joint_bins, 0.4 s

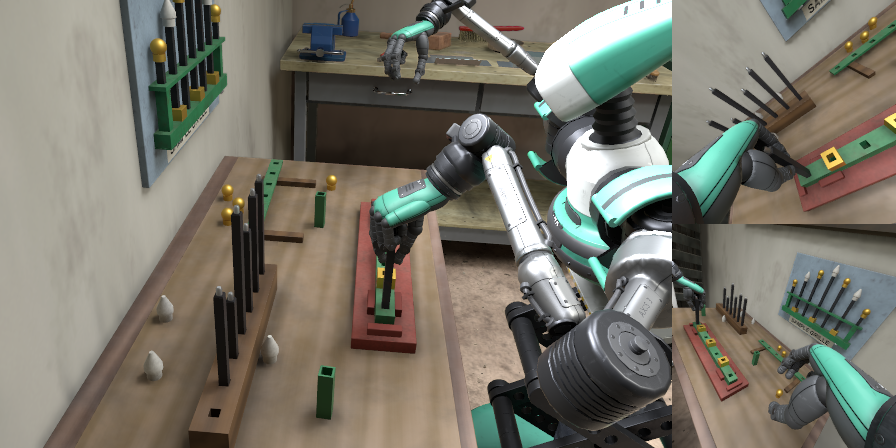R joints 102 100 -54 99 135 -82 -16, 427 -394 279, 2 42 -91, 84 49 24, 43, tips 15 18 124, 24 75 126, 6 76 125, -10 41 66, -21 39 60. L joints 95 62 -53 138 68 -102 70, 451 176 152, 3 2 -100, -100 -7 -3, 1, tips 16 -36 125, 16 -59 126, 6 -45 63, -10 -43 55, -22 -42 51. Torso joints 129. Base. Camera 497 935 615, 5 -88 -48, -100 -8 5

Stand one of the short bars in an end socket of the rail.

128 128 128 128 128 128 128 114 128 128 128 128 128 128 128 128 128 128 128 128 128 128 128 118 143 132 133 130 147 125 0 128 128 128 128 128 128 128 128 128 128 128 128 128 128 128 128 128 128 128
